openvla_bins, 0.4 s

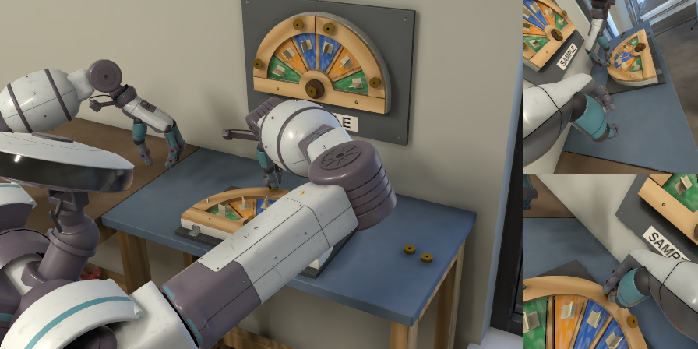R 25 16 1721, 4 86 50, 16 -50 85, 0, tips 13 52 152, 33 61 154, 8 76 155. L -263 -39 1784, 5 87 49, -99 0 11, 32, tips 22 -32 154, 34 -84 155, 9 -84 155. Camera 1755, -5 -88 -48

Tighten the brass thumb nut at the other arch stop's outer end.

127 128 128 130 173 154 0 128 128 128 128 128 128 128 128 128 128 128 128 128 128 128 69 128 128 128 128 128 128 128 128 128
